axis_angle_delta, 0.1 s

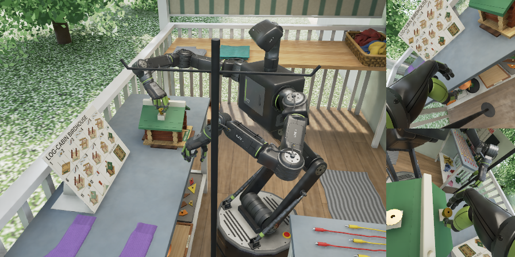R 489 -229 207, -1 1 -100, -41 91 1, 31, tips 15 24 124, 24 69 125, 6 70 126, -10 40 66, -21 39 59. L 463 132 131, 3 3 -100, -84 54 -1, 37, tips 15 -21 124, 24 -73 125, 7 -73 125, -10 -40 66, -21 -39 60. Base. Camera 881 1113 942, -33 -78 -53, -92 40 -3

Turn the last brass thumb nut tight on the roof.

right position: 0.0 0.0 -0.3; rotation: -0.02 -0.01 1.00 28.0; gripper: 3.1; thumb: 0.0 0.0 0.0; middle: 0.0 0.0 -0.1; ring: 0.0 0.0 0.0; little: 0.0 0.0 0.0
left position: 0.0 0.0 0.0; gripper: 3.7; thumb: 0.0 0.0 0.0; index: 0.0 0.0 0.0; ring: 0.0 0.0 -0.1; little: 0.0 0.0 0.0
base: 0.0 0.0 0.0
